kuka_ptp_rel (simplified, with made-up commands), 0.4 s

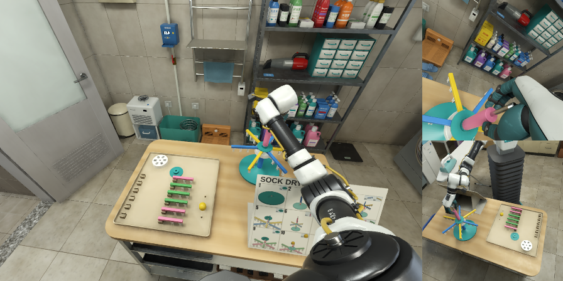R joints 24 46 86 17 -86 46, 484 -584 295, 1 1 -100, 60 -80 0, 17, tips 14 30 124, 24 63 125, 6 62 124, -10 41 57, -22 41 52. Torso joints 440. Base. Head -30 42. Camera 63 -48 790, 64 -37 -67, -50 -87 0

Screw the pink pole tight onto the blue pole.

PTP_REL {A1 17.75, A2 -12.28, A3 -24.40, A4 -26.54, A5 -13.30, A6 28.74}
GRIP(2.6)
SET_thumb({thumb_x 0.0, thumb_y -2.6, thumb_z 1.3})
SET_index({index_x 0.2, index_y 1.3, index_z 0.6})
SET_middle({middle_x 0.2, middle_y 1.4, middle_z 1.1})
SET_ring({ring_x 0.1, ring_y 1.4, ring_z -0.8})
SET_little({little_x -0.3, little_y 1.0, little_z -0.9})
